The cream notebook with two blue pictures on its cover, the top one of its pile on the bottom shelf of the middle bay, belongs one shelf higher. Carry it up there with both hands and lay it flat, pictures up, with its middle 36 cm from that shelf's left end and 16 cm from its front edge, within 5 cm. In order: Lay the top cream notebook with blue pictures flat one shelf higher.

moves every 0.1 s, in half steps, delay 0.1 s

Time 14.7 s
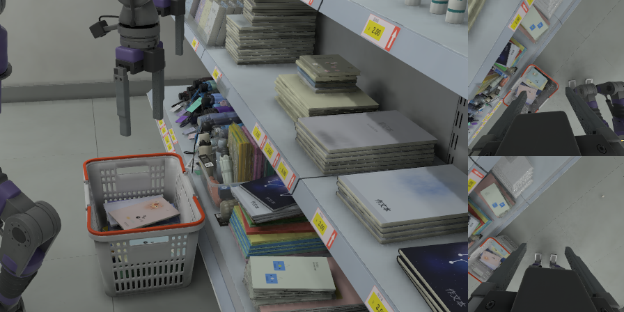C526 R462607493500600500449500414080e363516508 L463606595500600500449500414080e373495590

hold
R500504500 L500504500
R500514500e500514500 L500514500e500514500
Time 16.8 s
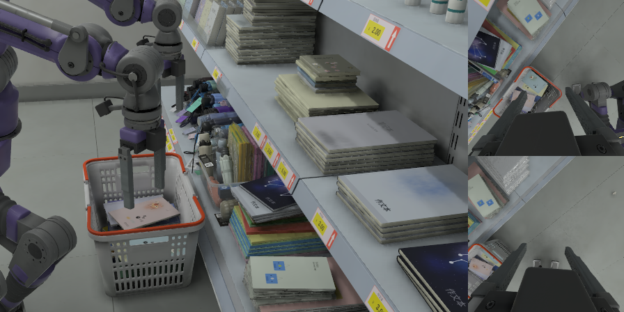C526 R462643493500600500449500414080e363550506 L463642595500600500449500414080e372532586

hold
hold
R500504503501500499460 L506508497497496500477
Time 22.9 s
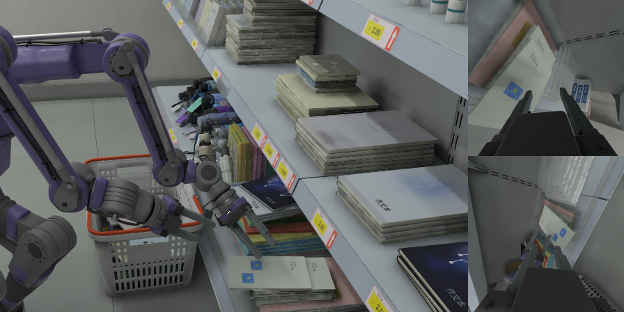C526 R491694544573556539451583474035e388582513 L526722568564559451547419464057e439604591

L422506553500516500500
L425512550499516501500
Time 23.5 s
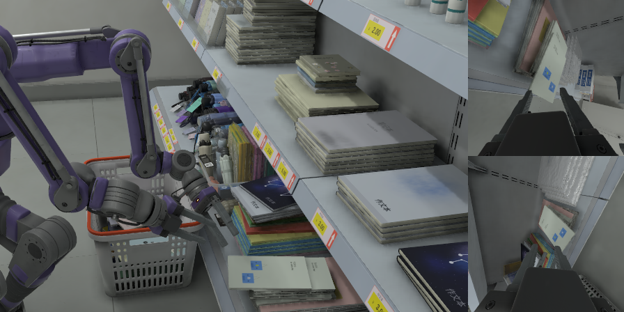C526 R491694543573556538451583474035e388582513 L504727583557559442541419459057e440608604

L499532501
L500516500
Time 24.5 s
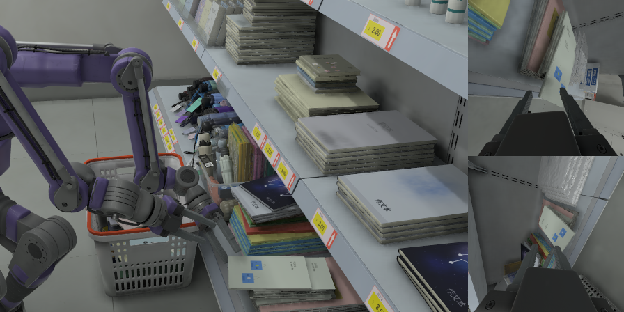C526 R491694543573556538451583474035e388582513 L507738580555559441541419458057e440617603

L519514482501500499500
L511508488
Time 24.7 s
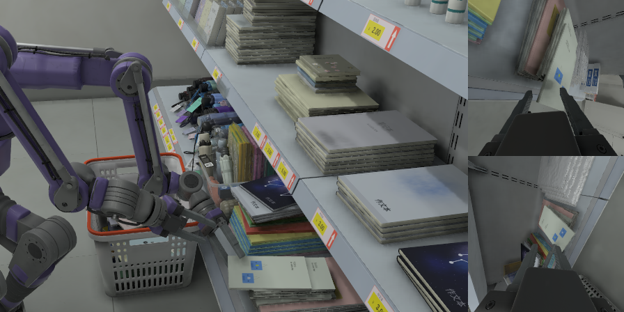C526 R491694543573556538450583474035e388582513 L510740577556559441540419458057e440620601

L505504494
hold
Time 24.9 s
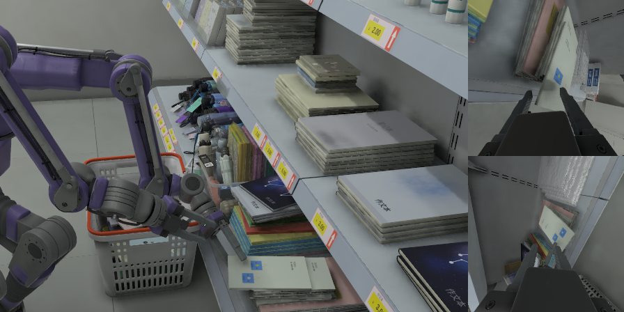C526 R491694543573556538451583474035e388582513 L511740576556559441540419457057e440621600

hold
hold
L499500501501502499460
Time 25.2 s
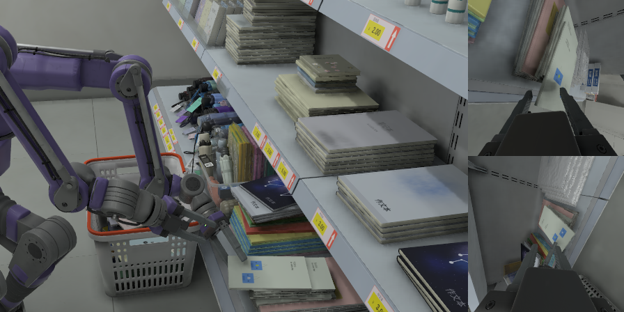C526 R491694543573556538451583474035e388582513 L511740576556559441540419457057e440621600

L497500503503502497460
L499498501501500496460
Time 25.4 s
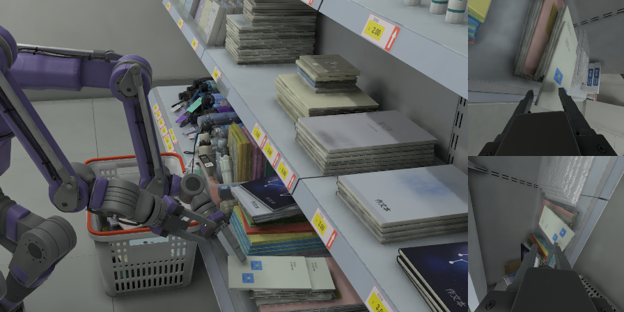C526 R491694543573556538451583474035e388582513 L510740576556559441539419456045e440621600

L500496500500500497462
L499492501502500491500
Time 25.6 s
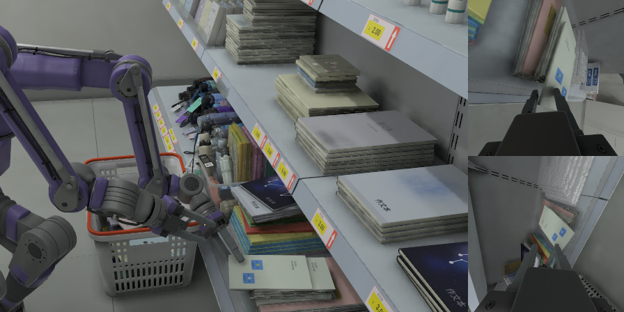C526 R491694543573556538451583474035e388582513 L510739576557557441537418457030e440621601

L497488503505502486500
L497480503506504481500
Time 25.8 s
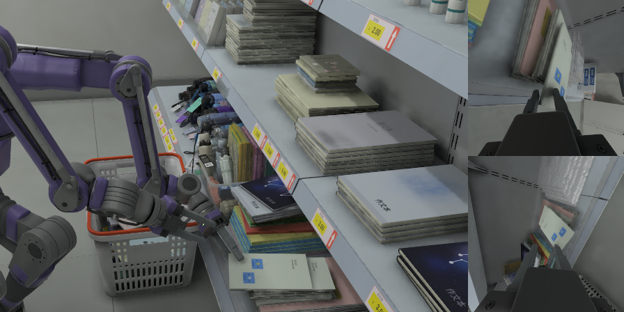C526 R491694543573556538451583474035e388582513 L510738576560554441532416457027e440622601

L497474500506504478500
L498470496505506477500
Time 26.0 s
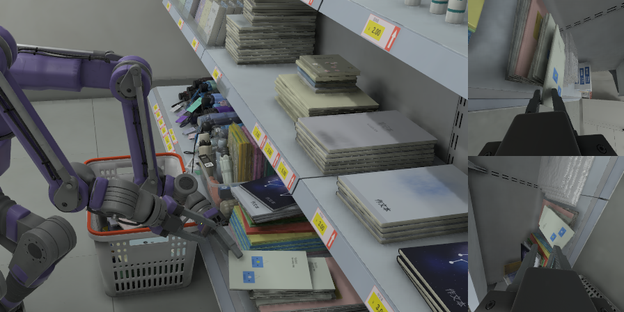C526 R491694543573556538451583474035e388582513 L510734576565547440522413456019e440622601

L498470493506508478500
L500474492506508481500
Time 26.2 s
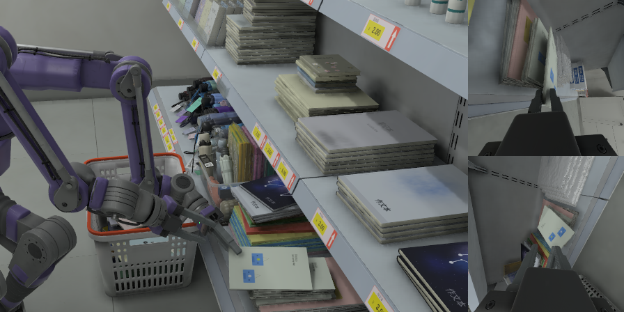C526 R491694543573556538451583474035e388582513 L510731576567542438514411456014e440622601

L498478490505508483500
L498486493505506488500
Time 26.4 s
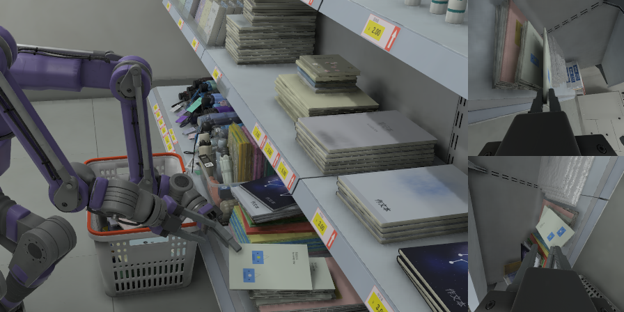C526 R491694543573556538451583474035e388582513 L510728574568537436506411455009e440622601

L498492496505504494500
hold
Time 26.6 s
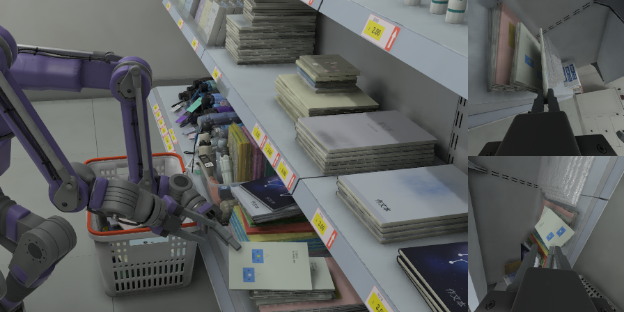C526 R491694543573556538451583474035e388582513 L510727574568534435501411455007e440622601

hold
hold
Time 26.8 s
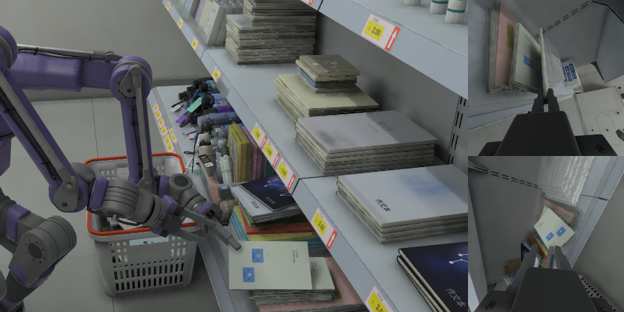C526 R491694543573556538451583474035e388582513 L510726574568534435501411454007e440622601

L500504503499502504500
L502504507495502509500
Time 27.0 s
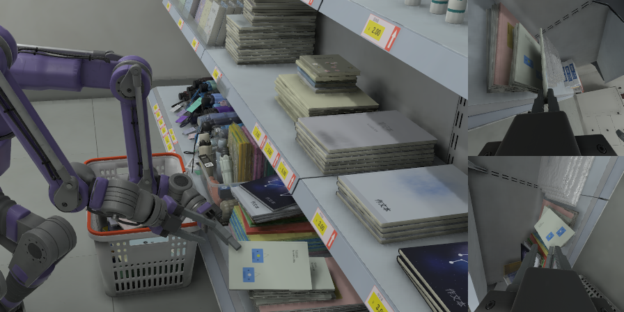C526 R491694543573556538451583474035e388582513 L510726574568534435501411454007e440622601

L503496511487502515500
L505488515481502521500
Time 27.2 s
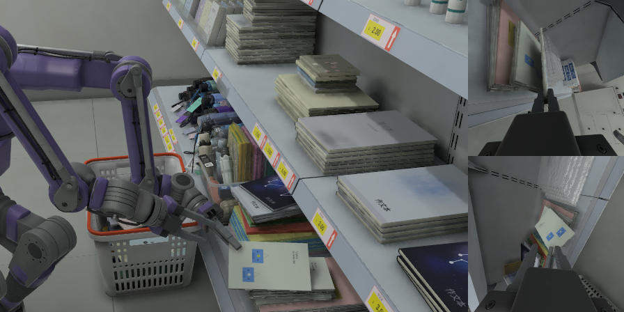C526 R491694543573556538451583474035e388582513 L510726575565534432505409460007e440622603

L506484517479502527500
L506484517477500528500
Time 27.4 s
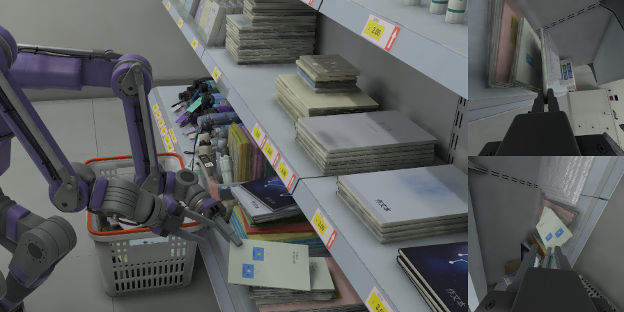C526 R491694543573556538451583474035e388582513 L511725576562533429510407465007e440622605

L505484515474498528500
R501502501503500500500 L505484515476498529500
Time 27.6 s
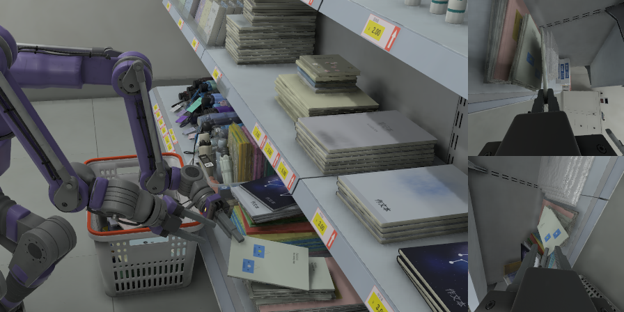C526 R491694543573556538451583474035e388582513 L511723578558532425522405477007e439621608

R507510504506500500500 L505484513477496528500
R516522509510502501500 L505486510477496528500
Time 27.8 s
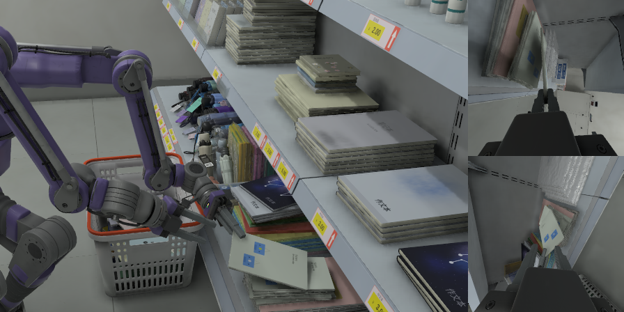C526 R491695544573556539451583475035e388583513 L512721579556531423530406484007e439621609

R528538520521502500500 L505486507480494528500
R538552526530502503500 L503484506481494526500
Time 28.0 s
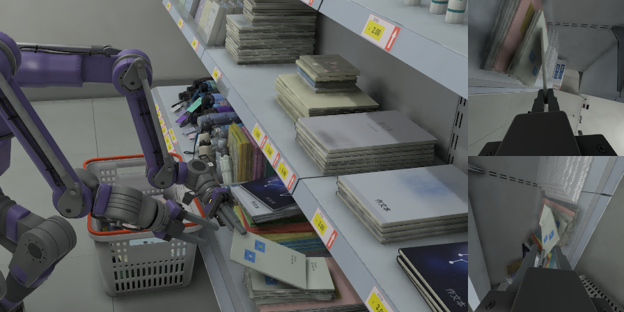C526 R494698545573554541450584479035e390586513 L513720580554530421540409493007e439620610

R545554528528502501500 L503484506487496520500
R547550532521500500500 L502488504491498513500
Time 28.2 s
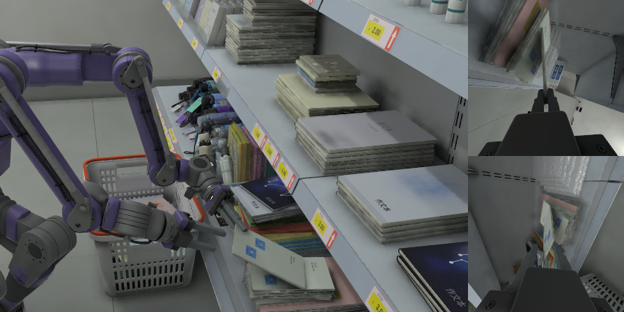C526 R498704548573549547449586490035e392595513 L513718581553529421548412499007e439619611

R545540530513500501500
R543532530 L500498500
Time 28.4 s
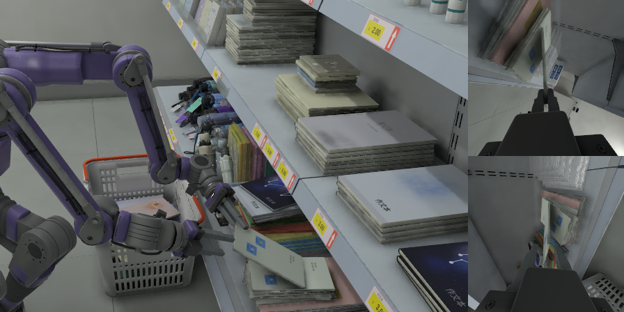C526 R504709552573546550449586496035e394605515 L513716581553529420550414502007e439618611

R541526529
R538522526
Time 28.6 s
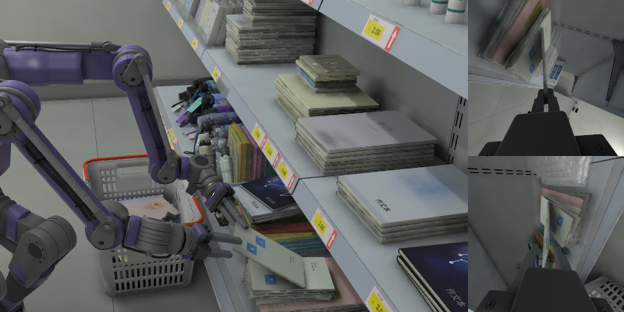C526 R509713556573545551449586497035e395614518 L513716581553529420551414502007e439618611

R526518519
R516512512
